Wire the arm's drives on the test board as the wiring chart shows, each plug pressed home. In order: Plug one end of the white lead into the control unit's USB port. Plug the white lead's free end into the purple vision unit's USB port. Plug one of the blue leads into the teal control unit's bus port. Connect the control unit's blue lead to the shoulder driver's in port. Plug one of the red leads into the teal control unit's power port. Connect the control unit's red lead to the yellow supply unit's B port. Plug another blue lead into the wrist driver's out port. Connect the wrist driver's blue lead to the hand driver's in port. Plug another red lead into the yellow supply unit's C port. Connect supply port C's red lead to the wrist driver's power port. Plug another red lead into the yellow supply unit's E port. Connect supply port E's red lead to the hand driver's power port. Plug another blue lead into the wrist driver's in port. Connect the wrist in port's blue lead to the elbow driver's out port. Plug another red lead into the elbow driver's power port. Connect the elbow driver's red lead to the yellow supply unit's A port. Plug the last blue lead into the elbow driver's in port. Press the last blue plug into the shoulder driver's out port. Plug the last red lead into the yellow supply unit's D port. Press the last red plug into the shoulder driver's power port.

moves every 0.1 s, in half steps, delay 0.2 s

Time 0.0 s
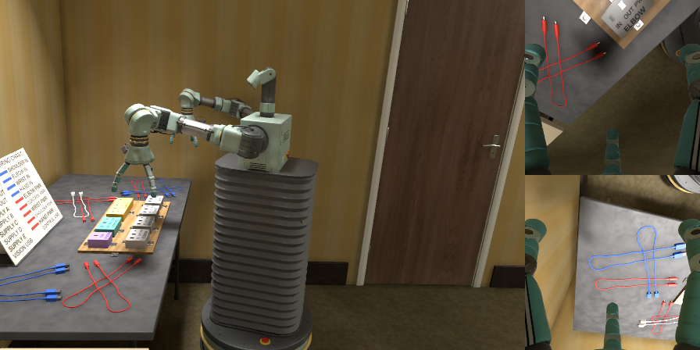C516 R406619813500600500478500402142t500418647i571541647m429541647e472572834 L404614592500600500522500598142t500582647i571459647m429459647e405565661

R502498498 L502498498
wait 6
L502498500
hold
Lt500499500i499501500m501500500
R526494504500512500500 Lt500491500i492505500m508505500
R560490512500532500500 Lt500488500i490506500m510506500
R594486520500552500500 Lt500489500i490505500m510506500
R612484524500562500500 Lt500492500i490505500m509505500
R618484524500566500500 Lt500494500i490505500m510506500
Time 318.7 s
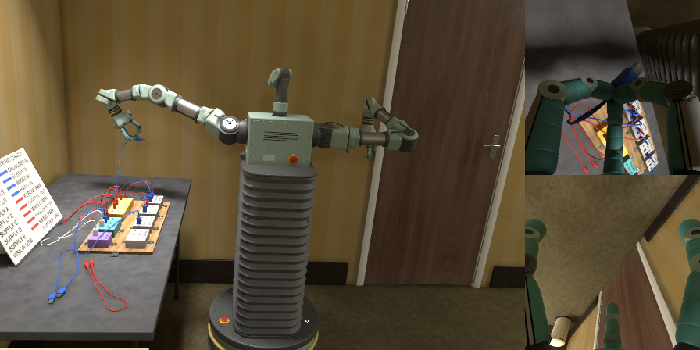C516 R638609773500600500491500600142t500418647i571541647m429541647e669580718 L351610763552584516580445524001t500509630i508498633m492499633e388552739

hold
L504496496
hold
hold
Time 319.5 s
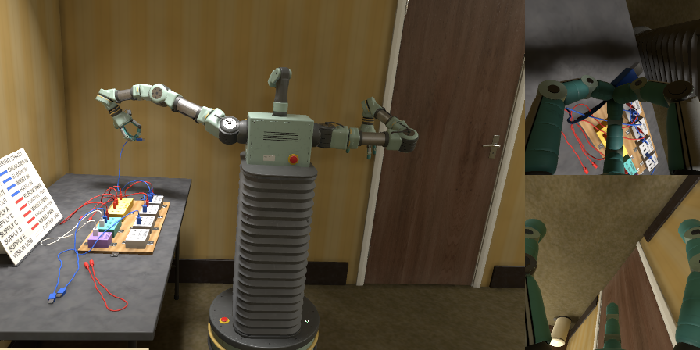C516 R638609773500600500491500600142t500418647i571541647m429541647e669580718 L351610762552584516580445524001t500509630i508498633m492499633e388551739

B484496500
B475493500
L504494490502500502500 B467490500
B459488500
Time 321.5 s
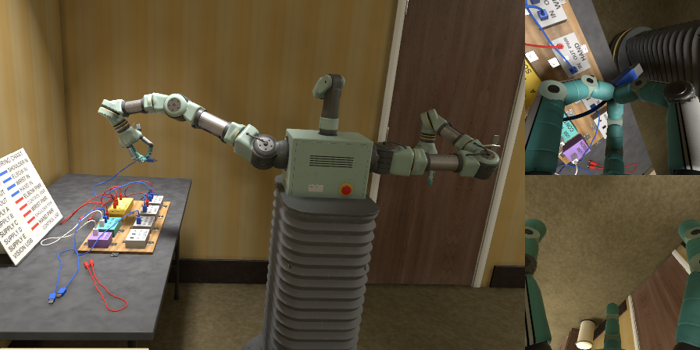C516 R677609674500600500491500600142t500418647i571541647m429541647e708579622 L390610664552584516581446524001t500509630i508498633m492499633e427551643

B482494500
B491497500
hold
hold
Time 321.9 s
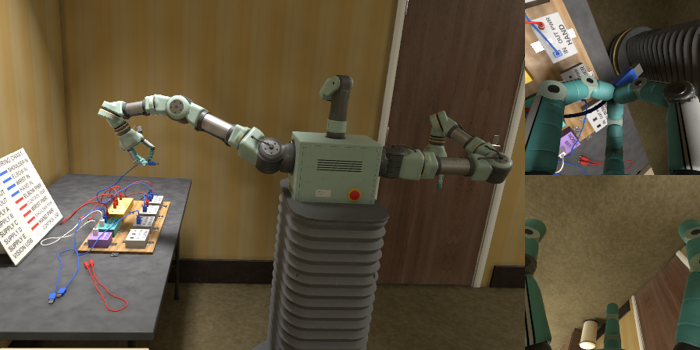C516 R681609664500600500491500600142t500418647i571541647m429541647e712579610 L394610653552584516581446523001t500509630i508498633m492499633e431551632

hold
hold
hold
hold
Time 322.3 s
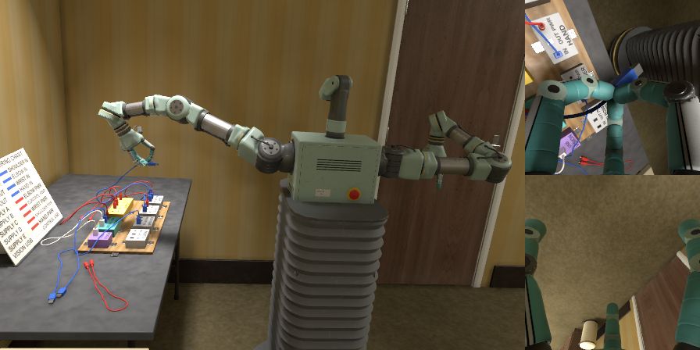C516 R680610665500600499491501600142t500418647i571541647m429541647e712579609 L394610654552584516581446524001t500509630i508498633m492499633e432551631

hold
hold
L500498476512514508500
L500496450524528516500
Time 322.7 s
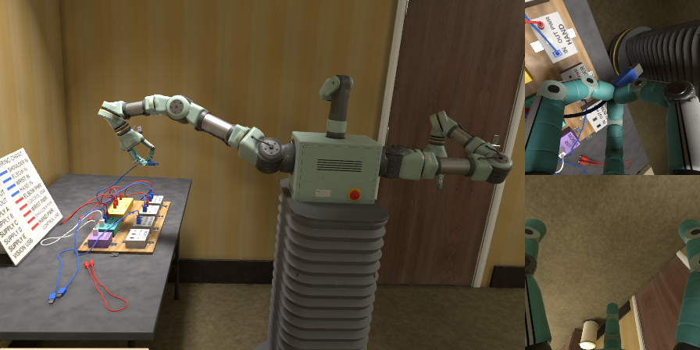C516 R681609664500600500491500600142t500418647i571541647m429541647e712580609 L394610654552584516581446524001t500509630i508498633m492499633e432551631

R502498496 L500494430532538524500
L500494428532540526500
L500496430530540526500
L500498432530542526500e512466482
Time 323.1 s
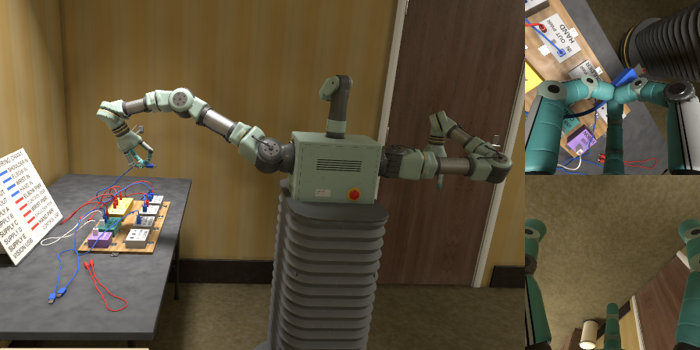C516 R681609664500600500491500600142t500418647i571541647m429541647e712580609 L393610645546586520588452502001t500509630i508498633m492499633e434545630

L500498432528542526500e510468478
L500500430528542528500
L500502430526542528500
L500506432526544530500
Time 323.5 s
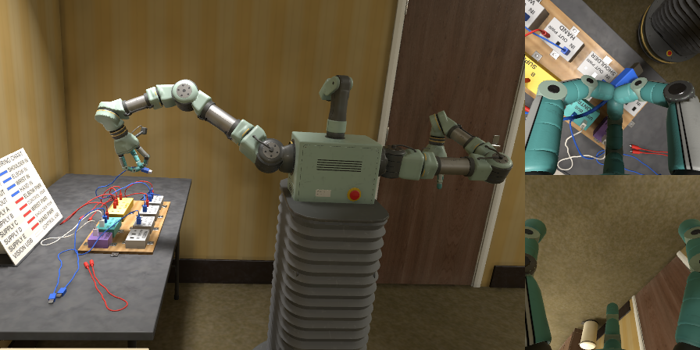C516 R681609664500600500491500600142t500418647i571541647m429541647e712580609 L393610633538589526591470471001t500509630i508498633m492499633e436538627

L500514436524544530500
L500526440524542530500
L500538448522542530500
L500548456520542532500
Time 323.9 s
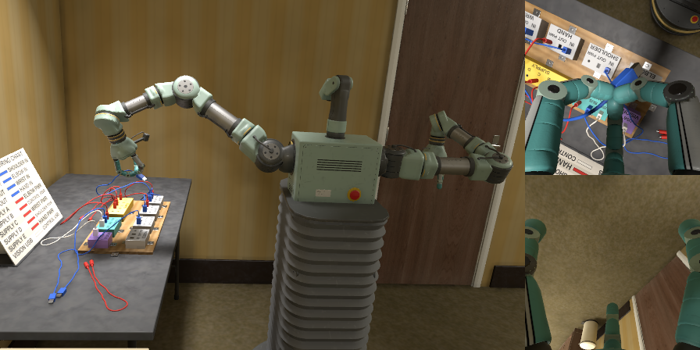C516 R681609664500600500491500600142t500418647i571541647m429541647e712579609 L392612621529590532583493444001t500509630i508498633m492499633e437534623

L500554468520544534500e490510486
L502560478518544534500e490512486
L502562488518542534500
L502564492516542534500
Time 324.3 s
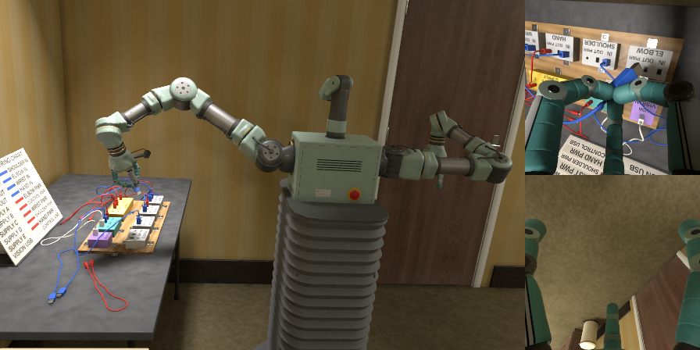C516 R681609664500600500491500600142t500418647i571541647m429541647e712579609 L392622614521590538564517425001t500509630i508498633m492499633e435536620

L502562496516542536500
L502564498514542536500
L502564498514540536500
L502564496512538534500
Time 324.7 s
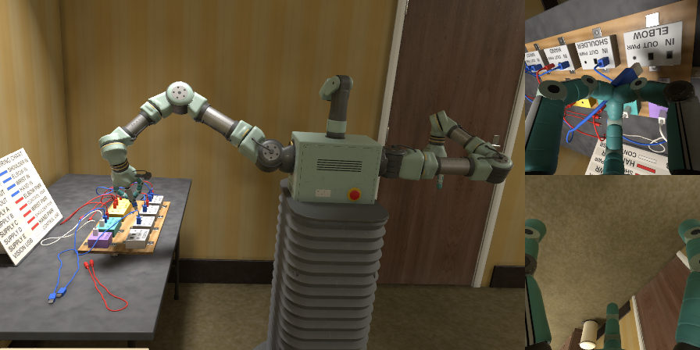C516 R681609664500600500491500600142t500418647i571541647m429541647e712579609 L392634613512589544536537414001t500509630i508498633m492499633e433539617

L504564498508526524500
L502558498
L502538498
hold
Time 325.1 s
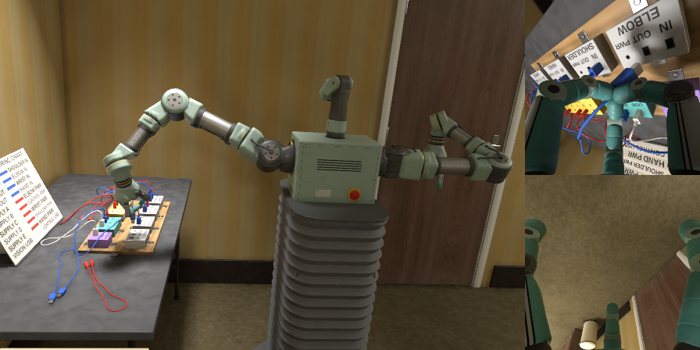C516 R681609664500600500491500600142t500418647i571541647m429541647e712579609 L392646613505588548510547413001t500509630i508498633m492499633e430545614

hold
hold
L502510496508502496500
L502520492516502492500
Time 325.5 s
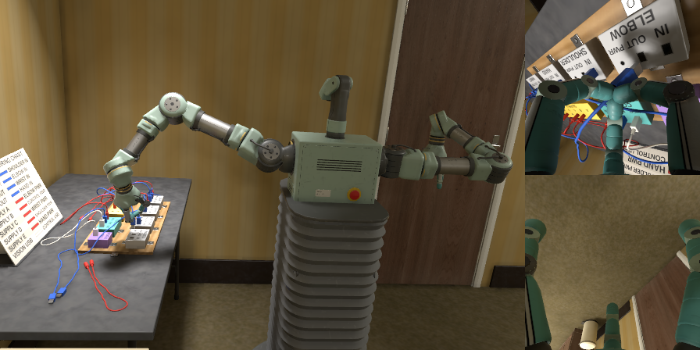C516 R681609664500600500491500600142t500418647i571541647m429541647e712579609 L392650613505588548509547412001t500509630i508498633m492499633e428548614

L502526490518502490500e480548466
L502520492514500492500e486538478
L500512496e492524490
L500506502504500498500e496514496
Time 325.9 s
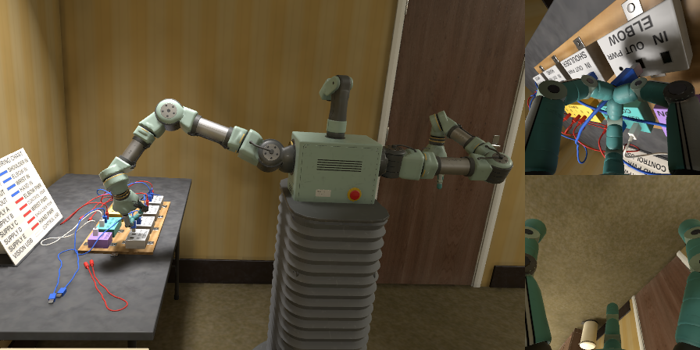C516 R681609664500600500491500600142t500418647i571541647m429541647e712579609 L392654613510583555511554416001t500509630i508498633m492499633e426553609

L498502504
L498504502
L496504500
L496504500
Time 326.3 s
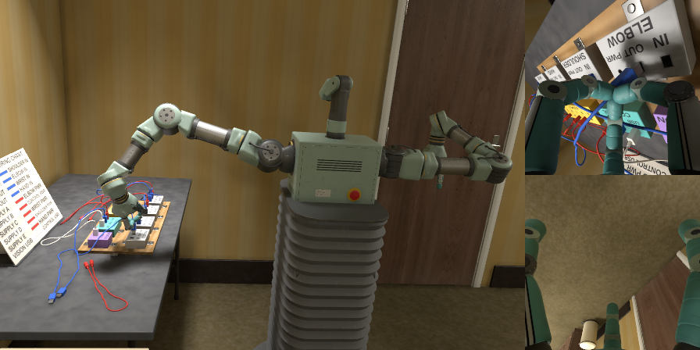C516 R681609664500600500491500600142t500418647i571541647m429541647e712580609 L392655613511581557512556418001t500509630i508498633m492499633e425557608

L498504502
L500504502500500502500
L506502496498500512500
L512500490498500520500
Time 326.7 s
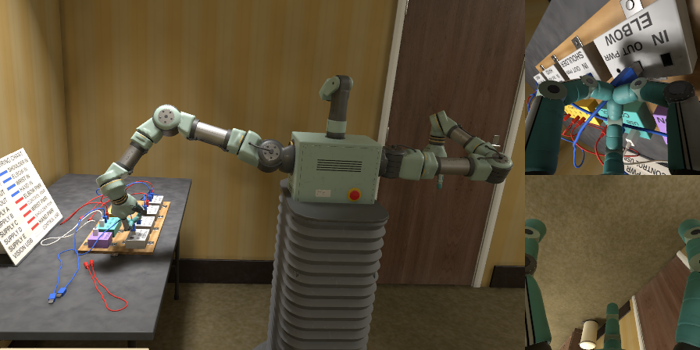C516 R681609664500600500491500600142t500418647i571541647m429541647e712580609 L391656614511581557512556418001t500509630i508498633m492499633e425558608

L514498484498500524500
L514500482498500520500
L512502480498500514500t500497499m513504492
L508502480496500508500
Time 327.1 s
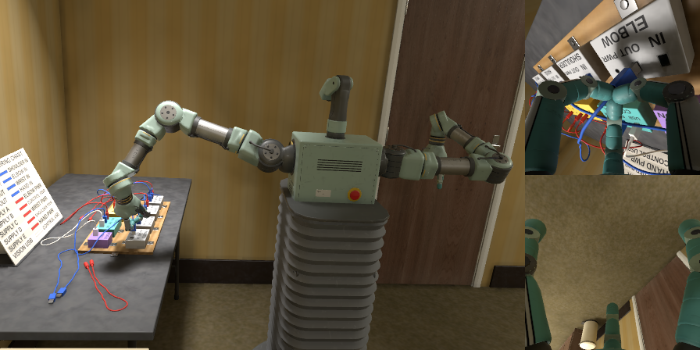C516 R681610664500600500491500600142t500418647i571541647m429541647e712580609 L392656613501583556505556418001t500509630i508498634m492498633e426555609

L506504486486500504500m513505491
L502504492474500500500t500497498i487505491
L502504500464500498500
L500502500462500498500
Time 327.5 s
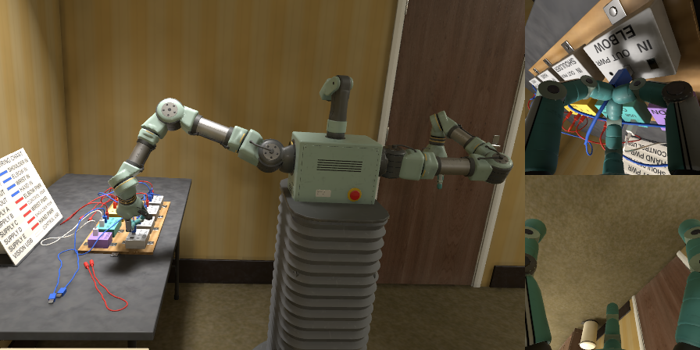C516 R681609664500600500491500600142t500418647i571541647m429541647e712580609 L393656610497585552502552415001t500508630i508498634m492498634e426553611

L500502500462500498500
L500502500462500498500
L500502500462500496500
L500502500462498496500
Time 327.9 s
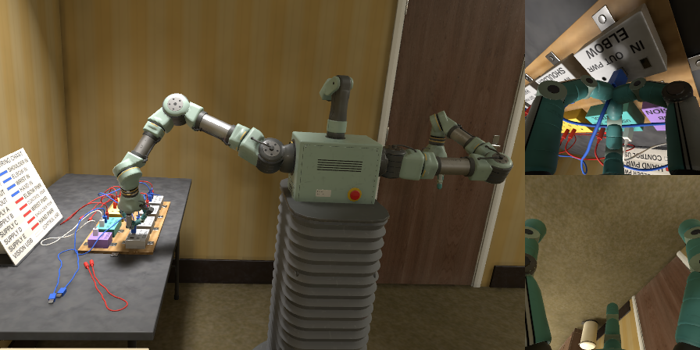C516 R681610664500600500491500600142t500418647i571541647m429541647e712580609 L393657610498595531502531405001t500508630i508498634m491498634e429550622

L500502500462498496500
L500502500464500498500
L502502498474500498500
hold
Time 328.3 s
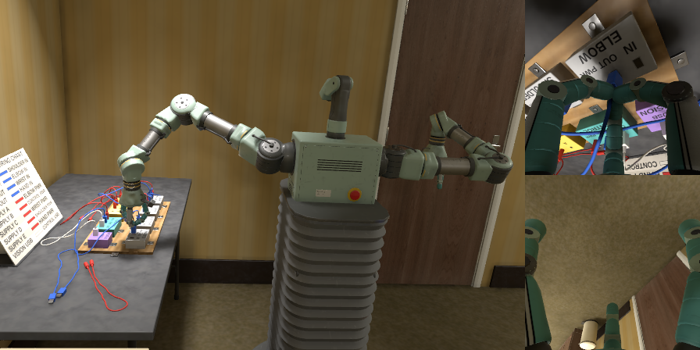C516 R681610664500600500491500600142t500418647i571541647m429541647e712580609 L393657610499600508503508400001t500509631i508498634m491498634e434551636

hold
L500504496
hold
Lt500496497m514505490
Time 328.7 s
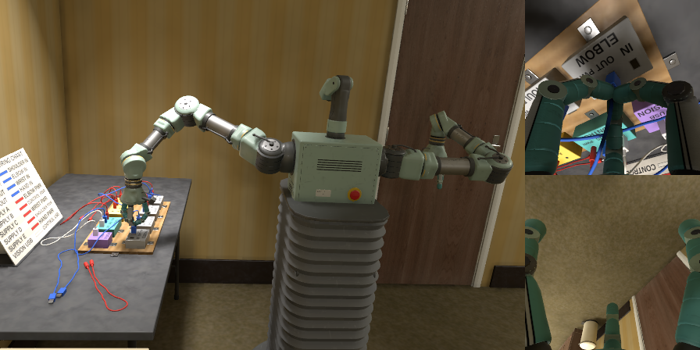C516 R681610664500600500491500600142t500418647i571541647m429541647e712580609 L394657610500600500503500400002t500509631i508498634m491498634e436554643

L500504496t500493495i483507486m518507486
L500504494i482507486e496498492
L500506494
L500510494
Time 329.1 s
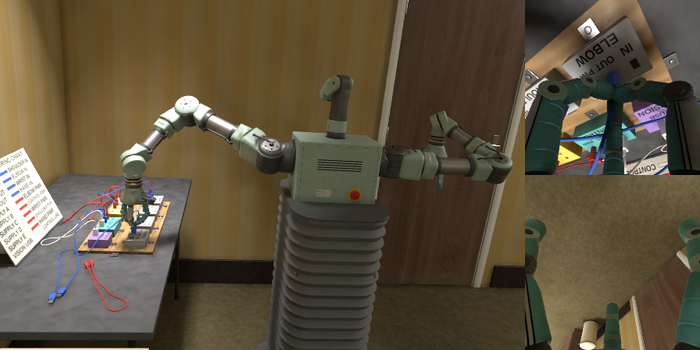C516 R681610664500600500491500600142t500418647i571541647m429541647e712580609 L393657610500600500503500400002t500509631i509498634m491498634e436554643

L502514496500500500500
L502518496
L500524496
L500526494
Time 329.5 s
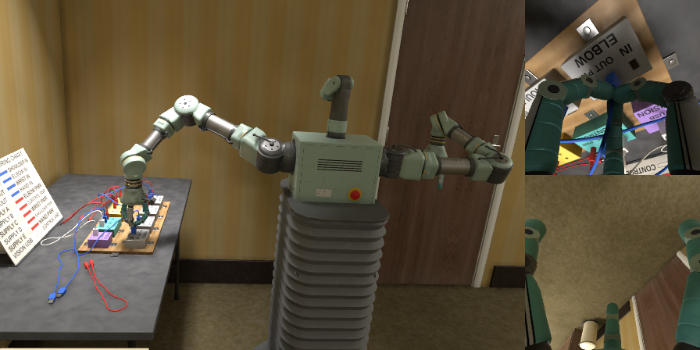C516 R681610664500600500491500600142t500418647i571541647m429541647e712579609 L394657610499600500503500400002t500509631i509498633m491498634e436553642

L500524496
L502528496
hold
hold
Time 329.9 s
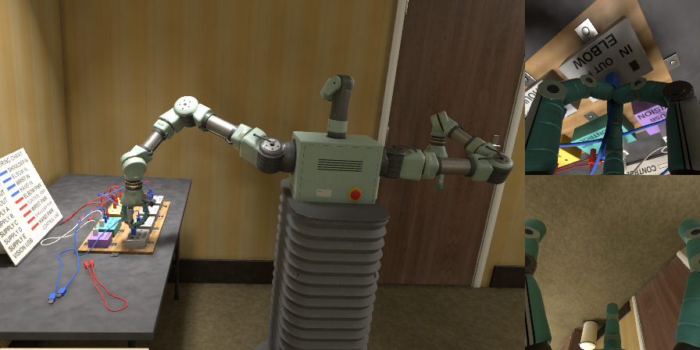C516 R681610664500600500491500600142t500418647i571541647m429541647e712579609 L393658610499600500503500400002t500509630i509498633m491498633e435554642

L502518496
L502510496i482507488
L502508496t500495498i487505491m514505490
Lt500503501i497499497m503499496
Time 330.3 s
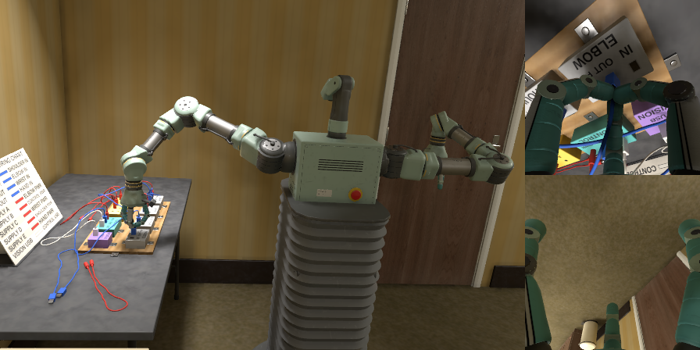C516 R681610664500600500491500600142t500418647i571541647m429541647e712579609 L393659610499600500503500400002t500509630i509498632m491498633e435555642

Lt500510503i507493500m494493499
Lt500511503i509492500m491492500
Lt500508502i510492501m491492501
L500498498m493494502
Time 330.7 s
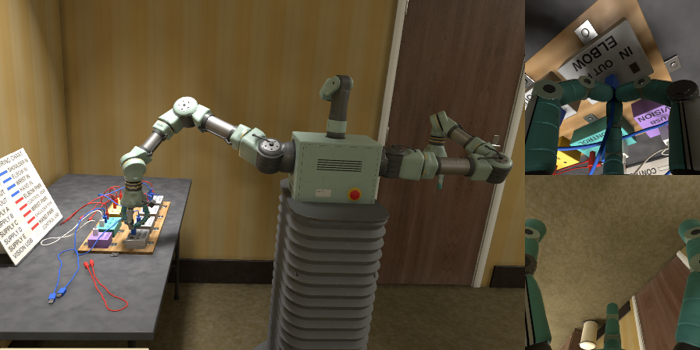C516 R681609664500600500491500600142t500418647i571541647m429541647e712580609 L394660609500600500503500400010t500515632i511495631m489495631e435554642

Li503498501m494495502
Li500500501m499499501
Lm501501500
Lm502502500
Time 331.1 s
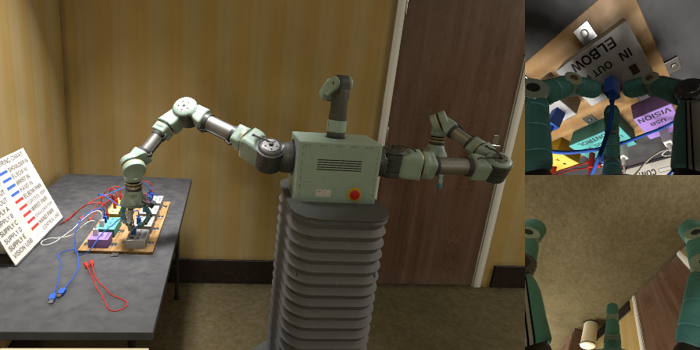C516 R681609664500600500491500600142t500418647i571541647m429541647e712579609 L394660609500600500503500400027t500520633i518489632m481488633e435555642

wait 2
L500462500t500507500i506497500m494497500
L500424500t500513502i513493504m487493504
L502394500t500516509i519489513m481489513
L502392498t500515512
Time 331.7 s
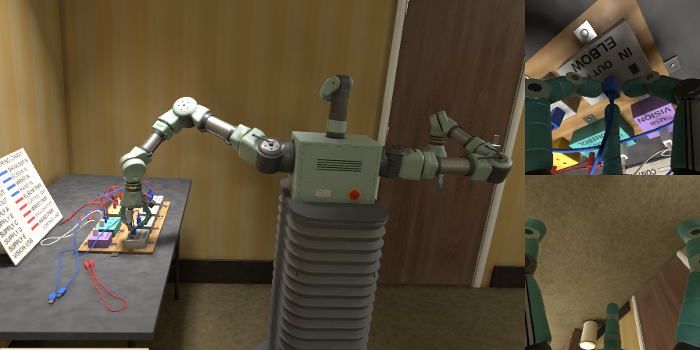C516 R681609664500600500491500600142t500418647i571541647m429541647e712579609 L393658609500600500503500400028t500522633i519489633m481489633e435554642

L502404498
L500422498
L500452498
hold
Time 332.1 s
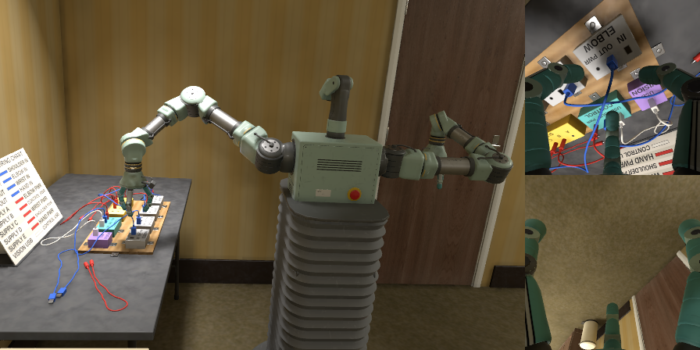C516 R681609664500600500491500600142t500418647i571541647m429541647e712579609 L394640609499600500503500400069t500541644i537478645m463478645e441543644

Lt500501500
Lt500501500
hold
hold
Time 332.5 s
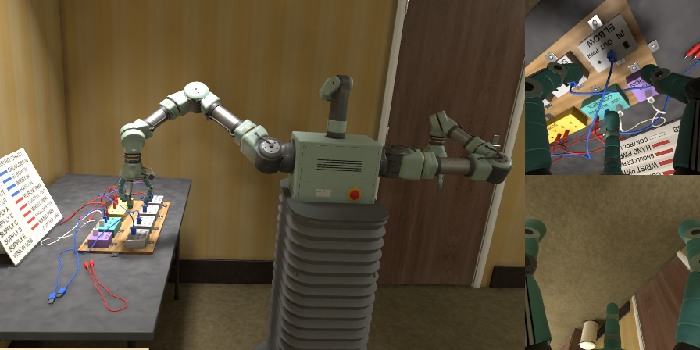C516 R681609664500600500491500600142t500418647i571541647m429541647e712579609 L393634609500600500503500400071t500542646i538478646m462478646e443540645

hold
B497501500
B490505500
B479512500
B468518500
B459522500
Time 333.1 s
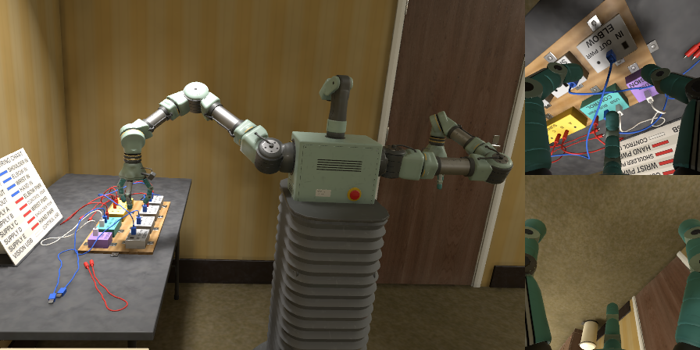C516 R681610663500600499491501600142t500418647i571541647m429541647e712579607 L393634608500600499503499400071t500543646i538478646m462478646e442541643

B452526500
B446529500
B444530500
B444531500
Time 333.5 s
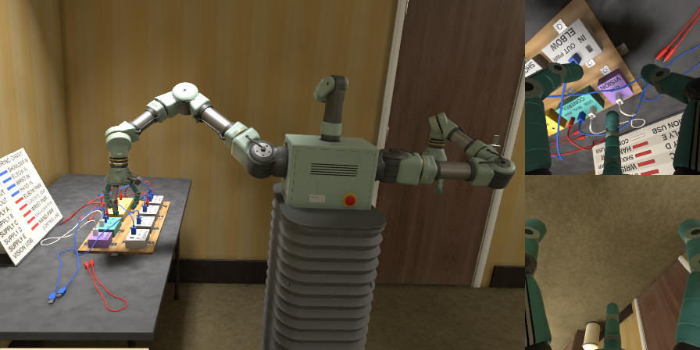C516 R672609645500600500491500600142t500418647i571541647m429541647e704580589 L385634590500600500503500400071t500543646i538478646m462478646e434541625

B445530500
B449527500
B456524500
B464520500
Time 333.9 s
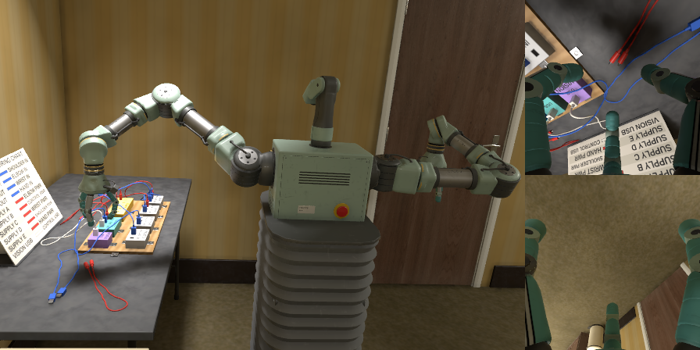C516 R661609620500600500491500600142t500418647i571541647m429541647e693579564 L374634565500600500503500400071t500543646i538478646m462478646e424541600

B474514500
B485508500
hold
hold
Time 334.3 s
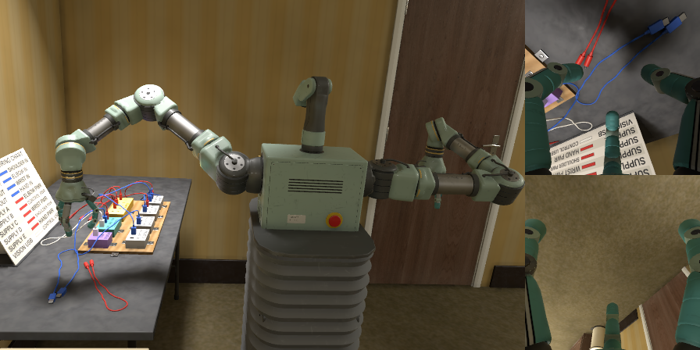C516 R654609602500600500491500600142t500418647i571541647m429541647e686579548 L366634547500600500503500400071t500543646i538478646m462478646e416541584

hold
hold
hold
hold
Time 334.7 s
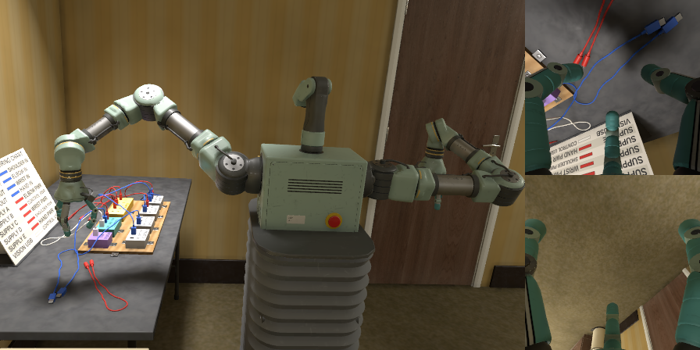C516 R654610602500600499491501600142t500418647i571541647m429541647e685579547 L366634548500600500503500400071t500543646i538478646m462478646e416540583

L500498496
hold
hold
hold
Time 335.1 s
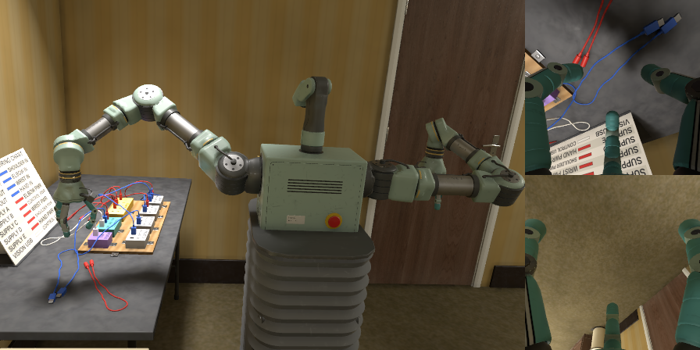C516 R653609601500600500491500600142t500418647i571541647m429541647e685579546 L366634546500600500503500400071t500543646i538478646m462478646e416541582

hold
hold
L502500516510472504500
L504502534520446506500
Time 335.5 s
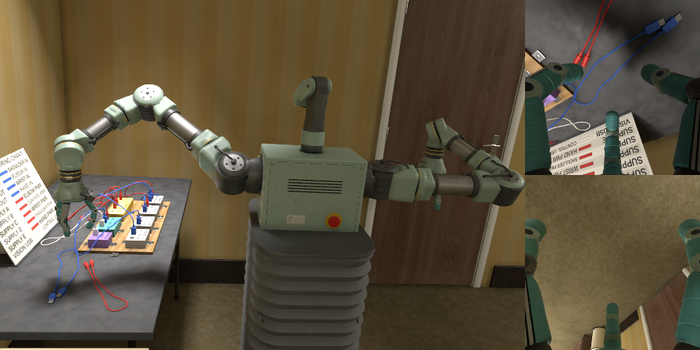C516 R654609602500600500491500600142t500418647i571541647m429541647e685579546 L366634547500600500503500400071t500543646i538478646m462478646e416541582

L504510546528428506500
L504518544530424504500
L504530536532424502500
L504538528532424498500
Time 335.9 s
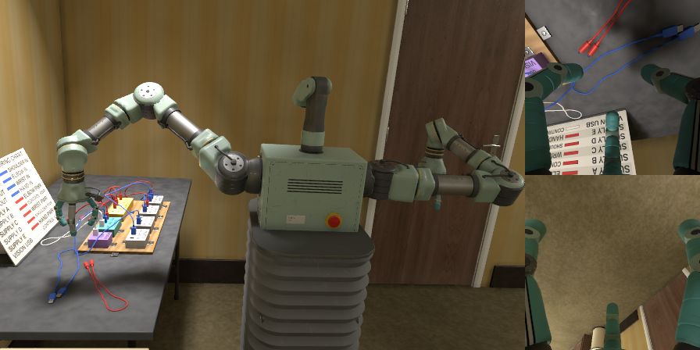C516 R654609602500600500491500600142t500418647i571541647m429541647e685579546 L367635552496599509529510405071t500543646i538478646m462478646e417538582

L502546518534426494500
L502550512536426492500e468504440
L502552504538428490500
L502552500538430486500
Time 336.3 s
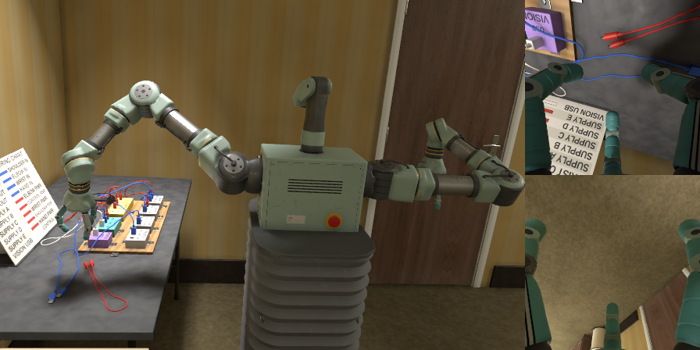C516 R654609602500600500491500600142t500418647i571541647m429541647e685579546 L367642559488596525570526434071t500543646i538478646m462478646e414538576

L502554498538434484500
L502554498536440484500
L502556498524460488500
L500552498512482494500
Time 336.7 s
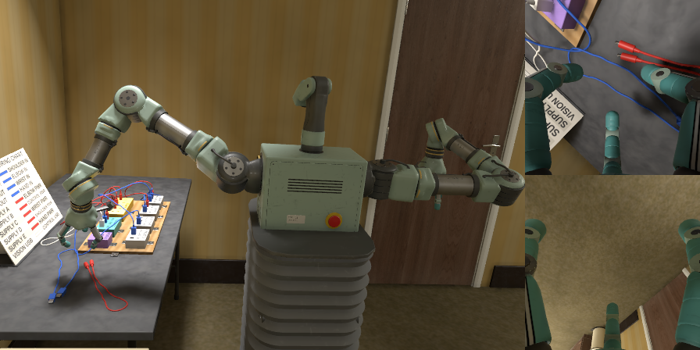C516 R654609602500600500491500600142t500418647i571541647m429541647e685579546 L367651560481589540593530478071t500543646i538478646m462478646e407541563

L500536500
hold
hold
hold
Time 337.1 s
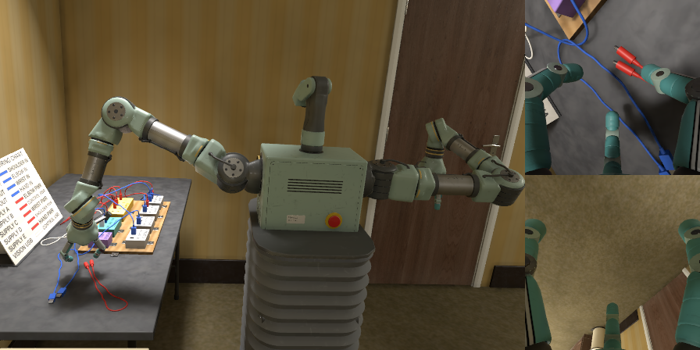C516 R653609602500600500491500600142t500418647i571541647m429541647e685579546 L367661560478586546597526498071t500543646i538478646m462478646e402548556

L518502518506500490500
L532508538512500478500
L538514548514500474500
L534516542512500478500
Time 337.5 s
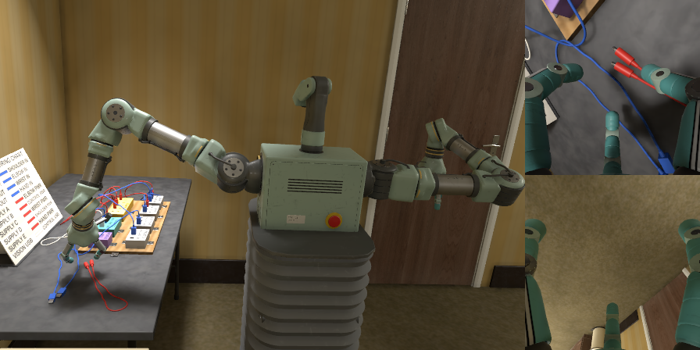C516 R654609602500600500491500600142t500418647i571541647m429541647e685579546 L368662561479586547597524498071t500543646i538478646m462478646e402548556

L526520530506500486500
L518524520
L510524510
L504522502
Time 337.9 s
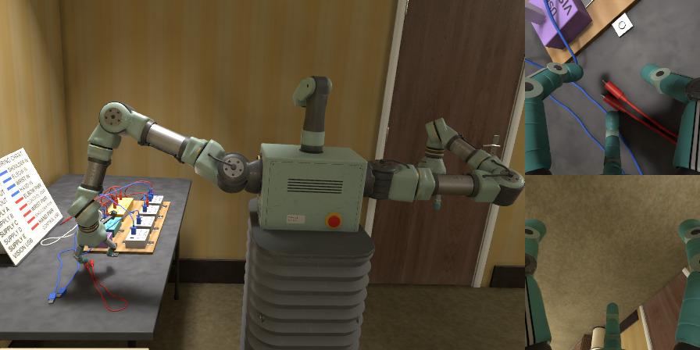C516 R653609602500600500491500600142t500418647i571541647m429541647e685579546 L374665569491584553599510500071t500543646i538478646m462478646e401551555

L492514492
L478506488m499500500
L470500484
L472498484t500497496i496502495m503502495
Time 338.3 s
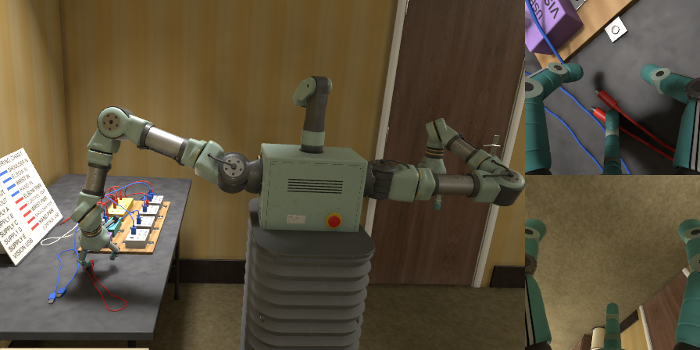C516 R654609602500600500491500600142t500418647i571541647m429541647e685579546 L375669570492584553600510500070t500543646i538478646m464479646e399554554

L482498486t500492492i489506487m510506487
L492498492t500489488i490506488m510505488
L500500496500500504500t500489491i491506492m509505492
L502502496498500508500t500493495i492505497m509505497
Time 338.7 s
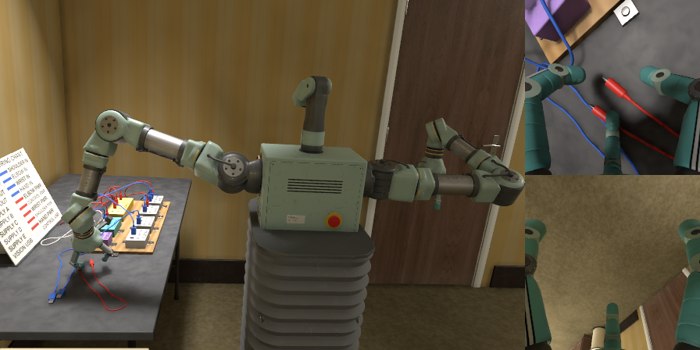C516 R653609602500600500491500600142t500418647i571541647m429541647e685579546 L370670568492584553600510500059t500539642i532481640m468482640e399556553

L504504498496500512500i495503499m505503499
L506506498494500512500t500497500i495503500m504503500
L506506496492500514500t500495500i496502500m504502500
L506506496494500514500t500493500i496502500e502496500
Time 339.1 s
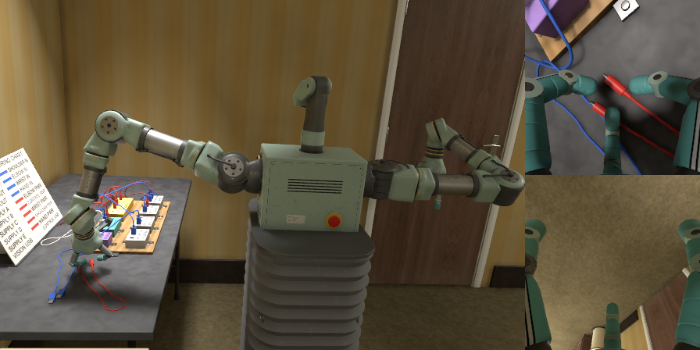C516 R653609602500600500491500600142t500418647i571541647m429541647e685579546 L370671568489584552599514500036t500528633i522488633m479488632e399556553

L504506496494500514500t500496498i497502498m503501498
L504508496494500512500t500498500i499501500m501501500
L504506496494500508500t500499499i497502498m503502499
L502506496t500495498i492505496m508505496
